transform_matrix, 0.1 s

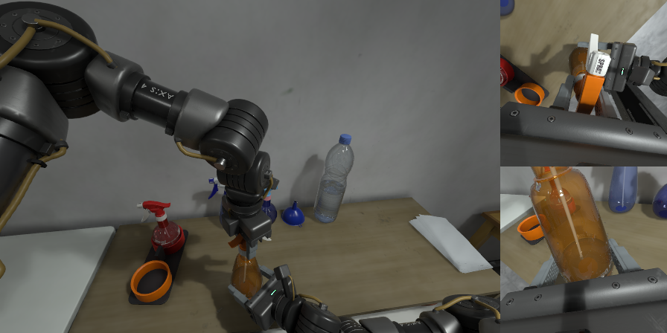R 426 49 79, 60 71 -37, 76 -65 0, 75. L 425 46 215, -1 0 -100, -77 -64 1, 32. Camera 129 8 630, 83 8 -56, 10 -100 0
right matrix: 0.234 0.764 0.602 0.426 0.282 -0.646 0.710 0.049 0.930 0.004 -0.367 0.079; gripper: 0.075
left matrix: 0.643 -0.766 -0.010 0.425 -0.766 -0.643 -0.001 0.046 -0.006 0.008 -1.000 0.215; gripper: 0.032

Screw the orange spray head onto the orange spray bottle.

right matrix: 0.233 0.764 0.602 0.426 0.281 -0.645 0.710 0.049 0.931 0.004 -0.366 0.080; gripper: 0.071
left matrix: 0.641 -0.765 -0.065 0.427 -0.764 -0.644 0.038 0.044 -0.071 0.026 -0.997 0.214; gripper: 0.000
